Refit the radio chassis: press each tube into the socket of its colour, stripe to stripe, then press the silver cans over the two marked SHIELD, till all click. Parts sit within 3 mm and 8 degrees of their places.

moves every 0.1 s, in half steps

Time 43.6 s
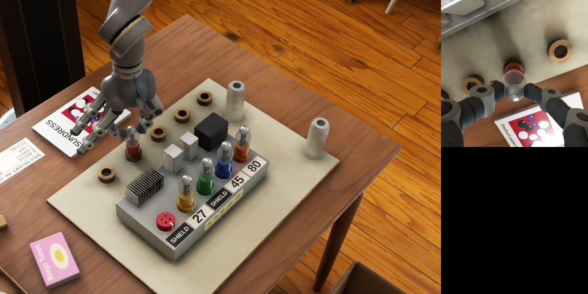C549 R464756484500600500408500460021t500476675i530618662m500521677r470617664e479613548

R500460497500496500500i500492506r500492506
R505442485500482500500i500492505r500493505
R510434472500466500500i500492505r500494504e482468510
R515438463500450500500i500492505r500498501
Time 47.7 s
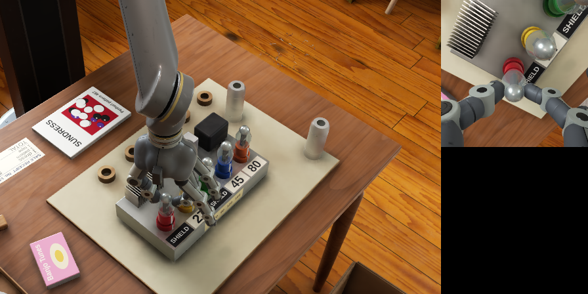C549 R486744429501600500598499480021t500477675i530594676m500521677r470595676e454628510

R498532501
R498536501501500502500
R500536503
R500534503
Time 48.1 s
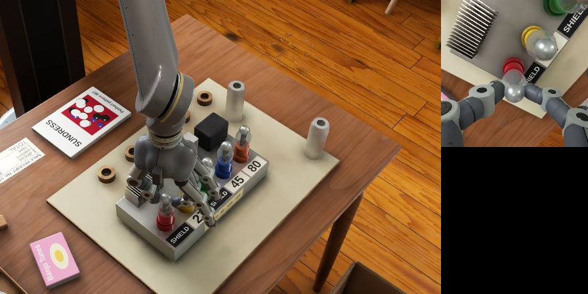C549 R486744429501600499598499480021t500477674i530594676m500521677r470595676e454629510

R500520503
R500506503
R498502501
R500498500
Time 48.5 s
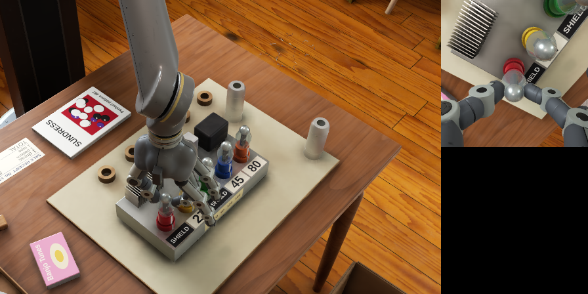C549 R486744429501600500598499480021t500476675i530594676m500521677r470595676e454628510

R500498500e507502505
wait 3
R500500500t500514495m500478491
R500502500t500499500m500499500
R500500500t500498500m500501500
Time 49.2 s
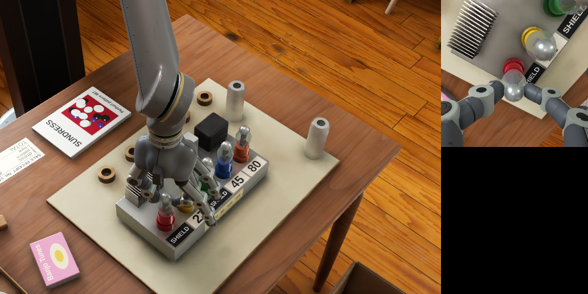C549 R486744429501600500598499480022t500475675i530594676m500521678r470595676e455629511

R500496500t500500499
R498480501t500499500m500501500
R501460504t500498500m500502500
R517448517499498498500t500488501i500514493m500513500r500513493
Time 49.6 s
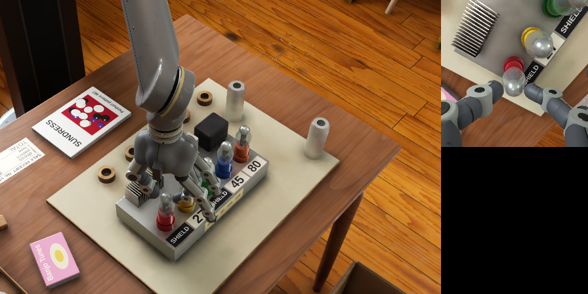C549 R486739429501600500598499480026t500474675i530594676m500523678r470595676e454626512

R538452534497494500500t500486501i500520489m500515500r500520489
R564464555493488498500i500520488m500513500r500520488
R583476571492482497500i500516489r500517488
R590484578489478496500t500496500i500512491r500511491
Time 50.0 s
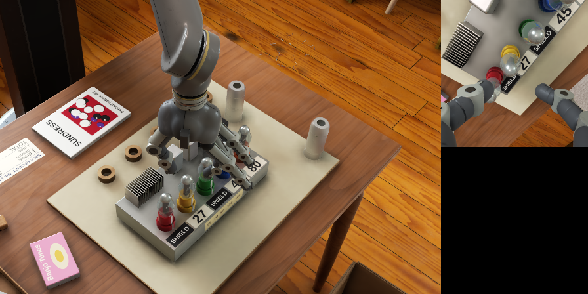C549 R499731440503600495599496489052t500461676i530615664m500537678r470616664e459615521

R588490579486476493500i500509493
R588494579486474493500r500504496
R588494579485474495500e534472563
R590496581483474496500
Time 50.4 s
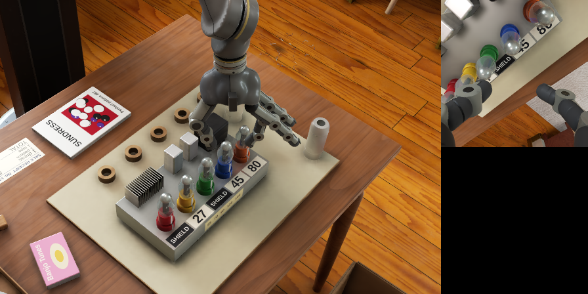C549 R519729458509599485599492509055t500459676i530624657m500538678r470624658e465606535

R590498581485474498500
R587500578485476498500r500501500
R587504578483476499500
R588508579483476499500
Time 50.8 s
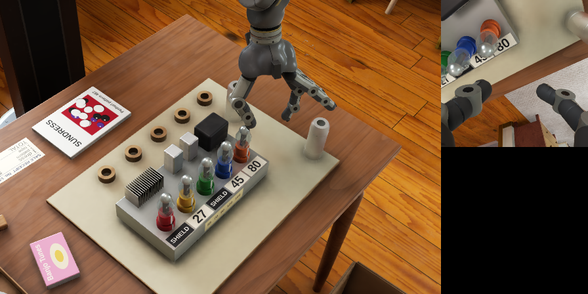C549 R540729475514596475595493529055t500459676i530624657m500538678r470625656e473605549

R590512578483476499500
R587522575482476500500
R583534573483478499500
R574550563486484499500
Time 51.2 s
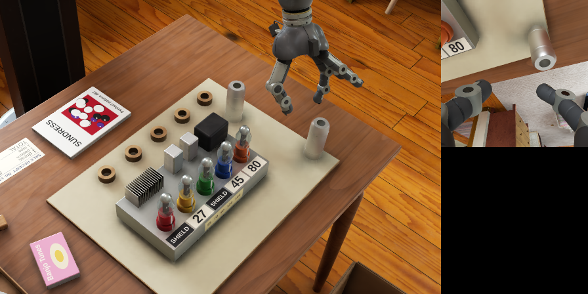C549 R559734492520592466589498546055t500459676i530624657m500538678r470625657e483610563

R561562545492490499500
R538558519
R519544497499498498500
R506522492
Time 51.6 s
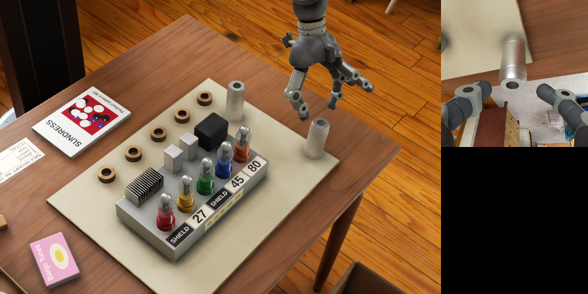C549 R569746497521591463586500550055t500459676i530624657m500538678r470625657e491622567

hold
hold
hold
hold
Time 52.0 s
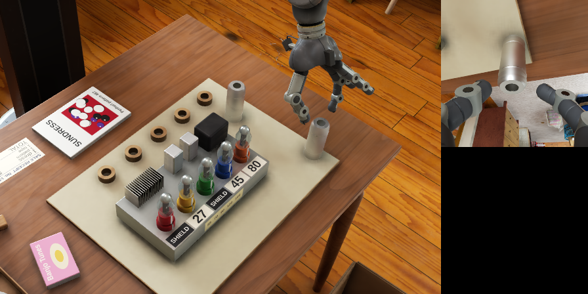C549 R569747497521591463586500551055t500459676i530624657m500538678r470625657e491623566

hold
R500514494e506514500
R504528489
R505536485
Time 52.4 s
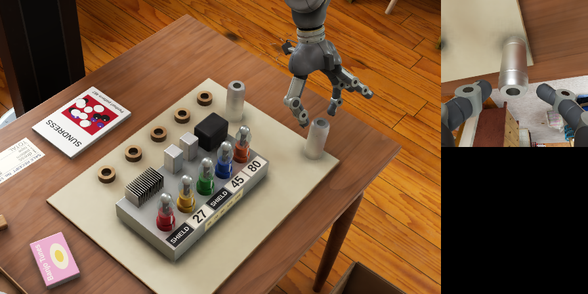C549 R569750496521591464586500551055t500459676i530624657m500538678r470625657e492626566

R508532482t500504500m500496500
R506526489t500512500m500488500
R503516495
R502506499t500511500m500489500
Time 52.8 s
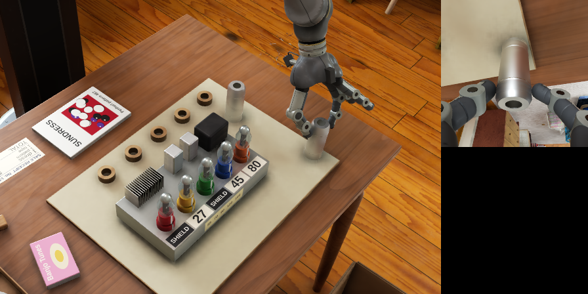C549 R571756493521591464586500551041t500466676i530624657m500531678r470625657e493631563

R499502498t500506498i500499501m500489497r500499501
Rt500516494i500496504m500472489r500495504
Rt500526489i500492507m500458480r500492507
Rt500528489i500491507m500458480r500492506
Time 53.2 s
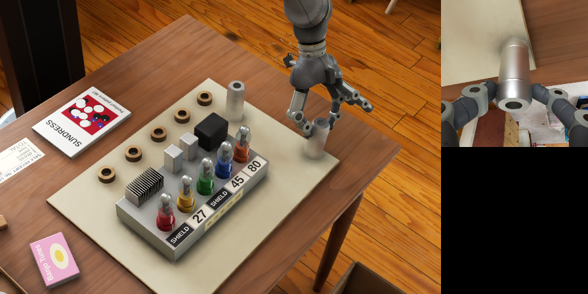C549 R571756493522591464586500551038t500468675i530621660m500529677r470621660e493632563

R500500500t500529489i500492506m500457480r500492506
R499490498i500492506r500492506
R496470498i500492505r500492505
R488446492i500492505r500492505
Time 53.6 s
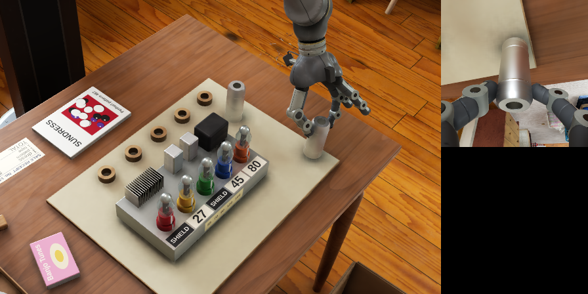C549 R570754493521591464586500551037t500469675i530611668m500529677r470611668e492629563

R473422484500504500500i500493504r500492505
R460408476500508500500i500493504r500492505
R455400473500512500500i500493504r500492505
R451400468501516502500
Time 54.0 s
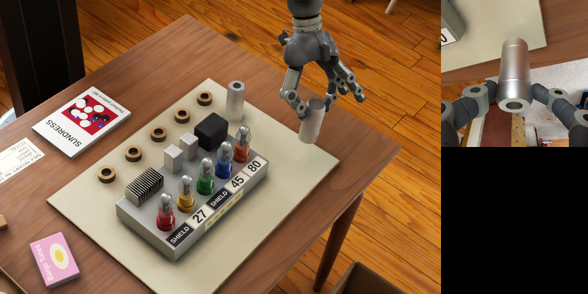C549 R563734488520590462589499546037t500469675i530602673m500529677r470602674e486614564

R447402467500520503500i500496502r500497501
R440410462500520503500e467446513
R432418459501520502500e464450508
R421434452501520502500i500497501r500497501
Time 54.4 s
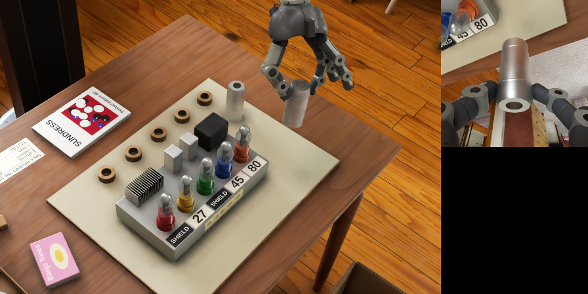C549 R549714480514591460594500533037t500469675i530598675m500529677r470598675e477601565

R411452445501518502500
R407472440498518501500
R403488439498520501500i500498501r500498501
R402500440501518502500
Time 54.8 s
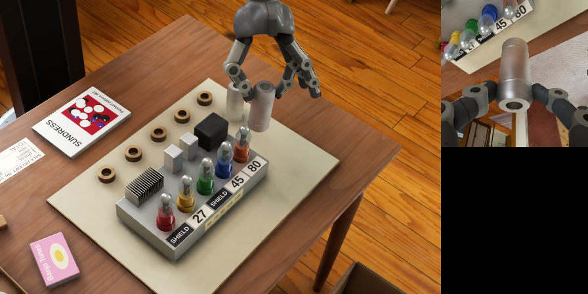C549 R529707468508591458598500519037t500469675i530596676m500529677r470595676e469593562

R402506440501518502500
R409514445500514500500
R426524456498508501500
R450532470498504501500
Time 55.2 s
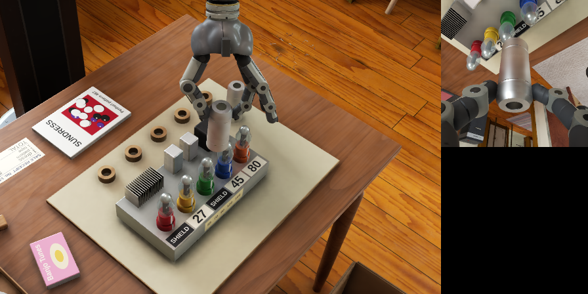C549 R509710456504591458600500509037t500469675i530594677m500529677r470594676e464592555

R477538486500502500500e511516485
R495530497
hold
hold
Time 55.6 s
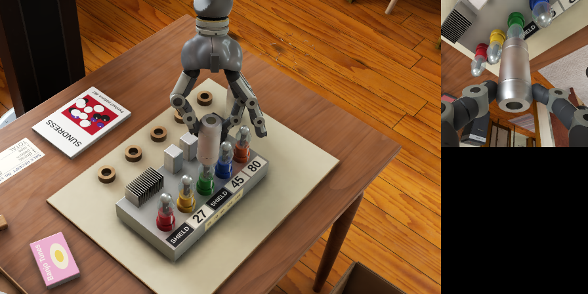C549 R506716454503591458600500508037t500469675i530594677m500529677r470594676e466594553

R498500501
hold
R500508500
R500518500499500498500
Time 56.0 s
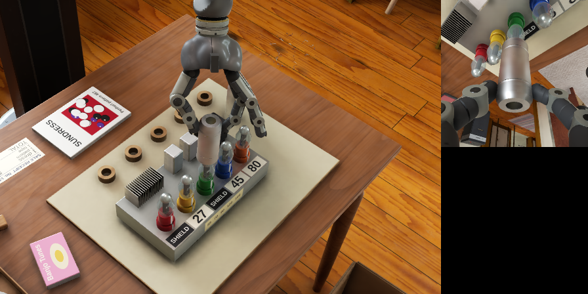C549 R506717454503591458600500508037t500469675i530594677m500529677r470594676e466595553

R500536500
R500558500
R500568500
R500568500
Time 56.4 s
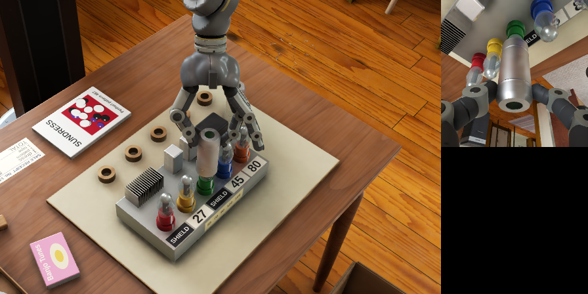C549 R506728454504591458600500508037t500469675i530594677m500529677r470594676e470600549

R498562501
R498552501
R500540500
R500532500
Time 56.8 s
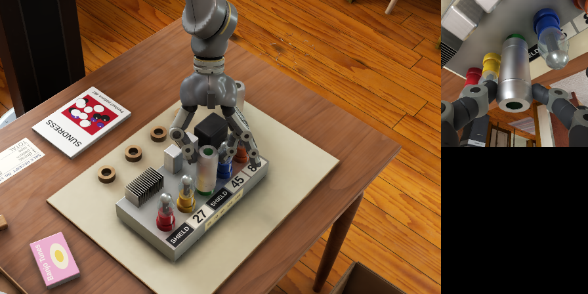C549 R506740454504590457600500508037t500469675i530594677m500529677r470594676e474607546

R500528500
R500526500
R498526501502500499500
R498532501502500499500
